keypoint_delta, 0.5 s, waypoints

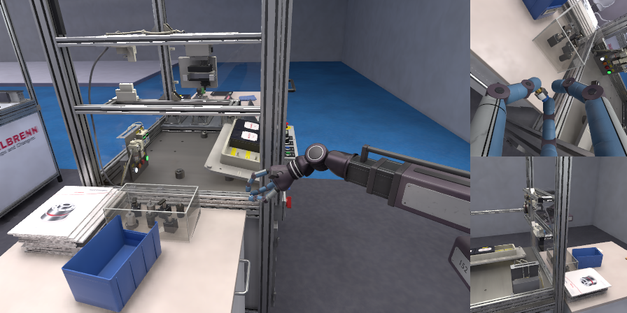R 42 519 818, -83 55 10, -10 -31 94, 23, tips 0 -21 147, 12 6 144, -20 12 147. Camera 669, -1 43 90, 100 3 0

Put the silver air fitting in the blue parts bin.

R301500417498493506500503477t500506498i500500500m507492497
